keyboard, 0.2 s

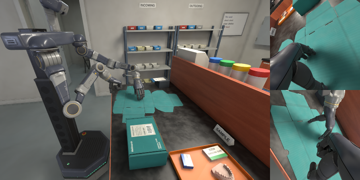R -143 423 826, 8 99 -13, 84 1 54, 4, tips 17 24 107, 21 42 63, 6 44 75, -10 40 67, -21 39 60. L 11 501 915, 1 100 -1, -26 1 97, 93, tips 16 6 124, 21 -98 126, 4 -105 124, -12 -100 122, -28 -99 105. Base. Camera 1337, -1 44 90, 100 2 0

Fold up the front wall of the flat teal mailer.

R> a8 f10 s7 i2 e4 j3 L> x15
